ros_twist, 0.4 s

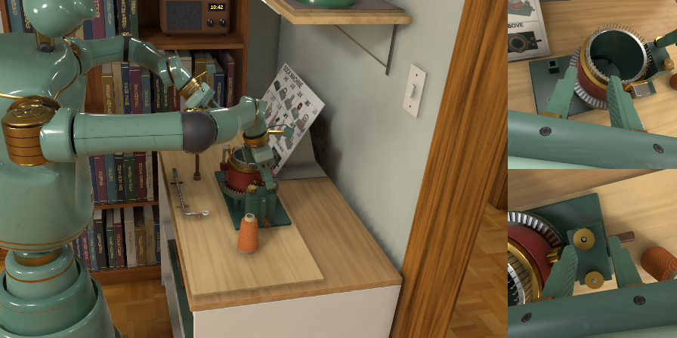R 618 -31 154, 28 0 -96, 4 -100 1, 36. L 530 180 240, 71 -28 -65, -37 -93 0, 35. Base. Camera 282 -1269 882, 20 85 -48, 98 -20 6

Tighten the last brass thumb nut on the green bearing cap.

right_twist: {linear: {x: -0.020, y: -0.007, z: 0.003}, angular: {x: -0.02, y: 0.61, z: 0.02}}
right_gripper: {position: 0.000}
left_twist: {linear: {x: 0.000, y: 0.000, z: 0.000}, angular: {x: 0.00, y: 0.00, z: 0.00}}
left_gripper: {position: 0.035}
cmd_vel: {linear: {x: 0.000, y: 0.000}, angular: {z: 0.000}}
